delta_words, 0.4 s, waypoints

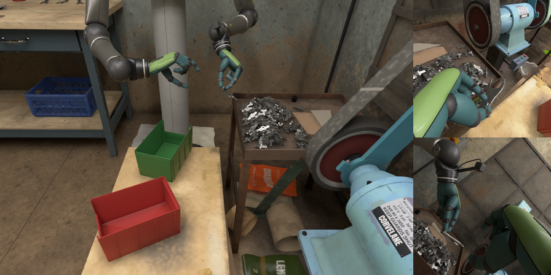R -49 347 823, 80 61 2, 57 -76 31, 33, tips 15 13 125, 15 80 125, 6 43 75, -10 40 66, -22 39 60. L 72 408 890, -35 72 -60, -92 -15 36, 3, tips 15 -35 124, 17 -59 126, 6 -45 63, -11 -43 56, -22 -42 51. Camera 746, 1 59 81, 100 -1 0

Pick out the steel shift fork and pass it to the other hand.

R right 30 down 23 away 7 tipnear 3 ccw 1 open 1t500500500i500500500m500500499r500500501l500501500 L left 51 up 11 near 26 tipnear 6 cw 10 tipleft 2 close 3t503483494i502517494m500500500r500500500l500500500
